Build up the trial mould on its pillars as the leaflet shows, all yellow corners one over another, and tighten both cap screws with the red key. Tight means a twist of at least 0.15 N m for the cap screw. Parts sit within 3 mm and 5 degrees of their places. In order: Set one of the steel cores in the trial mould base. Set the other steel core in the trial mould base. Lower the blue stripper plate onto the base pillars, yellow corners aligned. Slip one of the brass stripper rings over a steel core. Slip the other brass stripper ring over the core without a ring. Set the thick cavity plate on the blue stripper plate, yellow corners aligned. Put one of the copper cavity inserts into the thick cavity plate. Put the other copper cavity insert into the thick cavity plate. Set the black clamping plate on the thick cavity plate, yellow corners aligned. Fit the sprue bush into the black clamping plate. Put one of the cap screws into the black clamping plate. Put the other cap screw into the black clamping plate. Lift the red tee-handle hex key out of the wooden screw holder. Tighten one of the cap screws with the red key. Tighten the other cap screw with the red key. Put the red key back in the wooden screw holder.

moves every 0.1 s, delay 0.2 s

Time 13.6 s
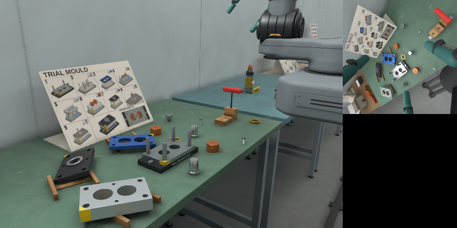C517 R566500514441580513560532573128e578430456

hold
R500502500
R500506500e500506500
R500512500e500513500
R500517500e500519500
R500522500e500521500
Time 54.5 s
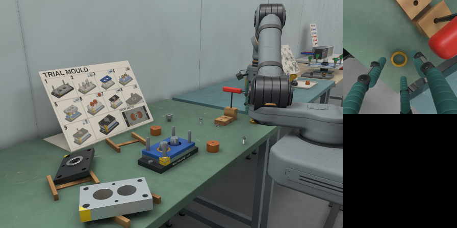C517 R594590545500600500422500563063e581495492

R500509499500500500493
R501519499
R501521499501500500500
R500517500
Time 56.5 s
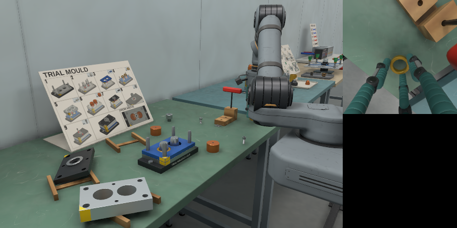C517 R592594543500600502422499563042e580496491

R462480464499496500500
R461483464499496500500
R461485464499496500500
R460486464499495500500
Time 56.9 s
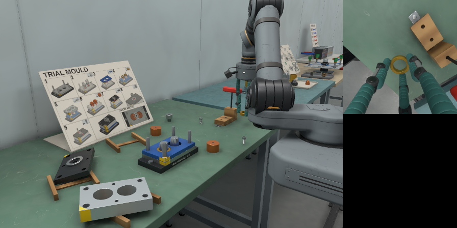C517 R576584529500600502419499558042e572487476

R460486463499495500500
R460487463499495500500
R460489463499495500500
R460490463499496500500
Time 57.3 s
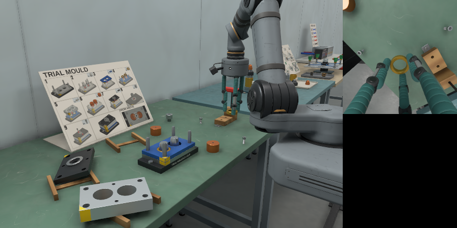C517 R561579515500600502415499553042e564482460

R460490464499496501500
R460491463499495501500
R460493463500495500500
R459495463500495500500
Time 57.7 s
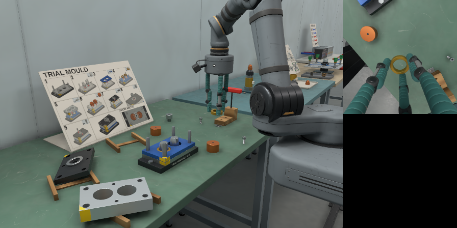C517 R543574500500600501412499547042e559479446

R459496463499495501500
R460498464499496501500
R460501463500496501500e487505483
R460507463500495500500e484507484
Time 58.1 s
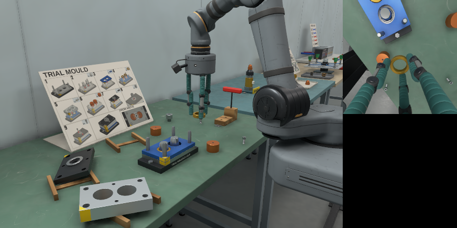C517 R522571482500600501408500539042e555479436

R463513465500496501500
R472520476500497501500
R484523486
R493516494
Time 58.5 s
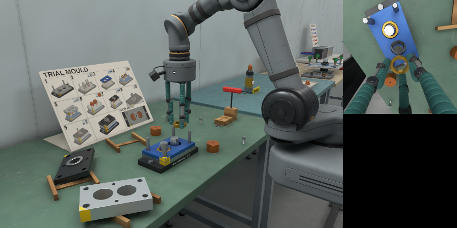C517 R505576466500600501406500534042e548481430

hold
hold
hold
hold
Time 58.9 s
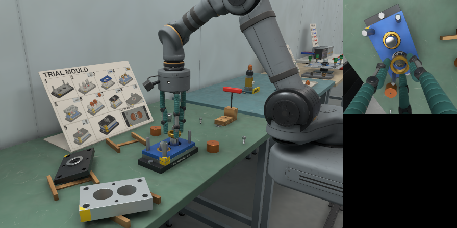C517 R502581464500600501406500533042e545483430

hold
R500504500
R500508500
R500511500501500500500
R500511501
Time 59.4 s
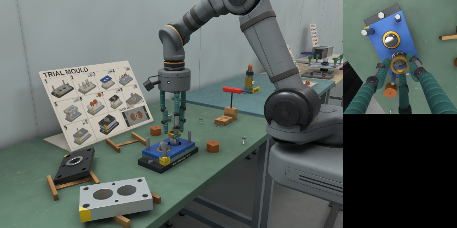C517 R502582464500600501406499533042e545483430

R500510500
R500509500
R500508500
R500507500
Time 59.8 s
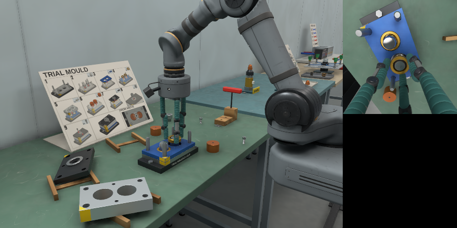C517 R502586464500600502406499533042e543485430

R500504500
hold
hold
R500501500500500500510
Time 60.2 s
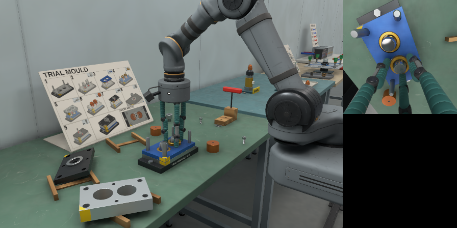C517 R502589464500600502406499533042e542486431

R500501500500500500508
hold
hold
hold
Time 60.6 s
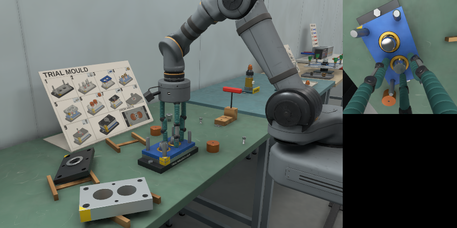C517 R502589464500600502406499533050e542486431

hold
R500490499
R499479498500500501509
R496470493501498504500
R491467486502496507518
